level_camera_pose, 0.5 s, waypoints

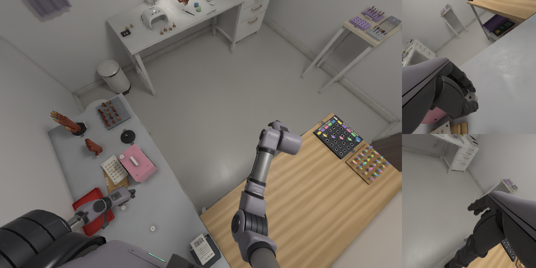R 337 737 279, 0 100 0, 38 0 93, 96, tips 15 -12 123, 26 105 124, 5 106 125, -16 106 122, -40 102 103. L -385 935 -9, -1 100 0, -77 -1 -63, 16, tips 15 -29 124, 21 -59 126, 5 -60 125, -12 -43 55, -28 -40 51. Base. Camera 1052, 0 93 36, 100 0 0
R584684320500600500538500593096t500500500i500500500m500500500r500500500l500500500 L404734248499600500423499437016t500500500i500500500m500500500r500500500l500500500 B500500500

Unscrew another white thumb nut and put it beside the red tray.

L395750227499600499401499484001t503484495i499510497m500505498
